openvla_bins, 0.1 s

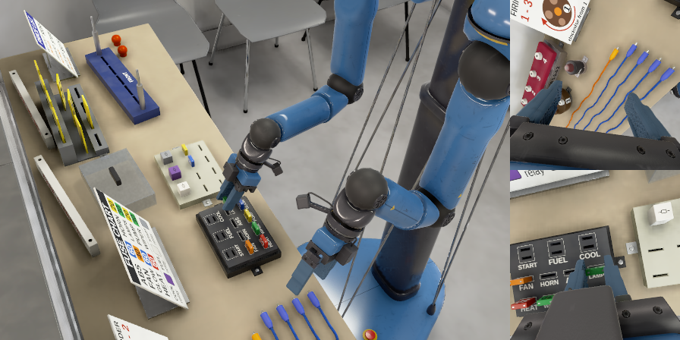R -76 80 1498, -45 75 48, -44 -66 61, 28. L 105 212 1129, -43 80 43, 57 -13 81, 94. Base. Camera 1216, 1 -69 -72

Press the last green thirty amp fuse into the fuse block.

128 128 128 128 128 128 54 128 128 128 128 128 128 255 128 128 128
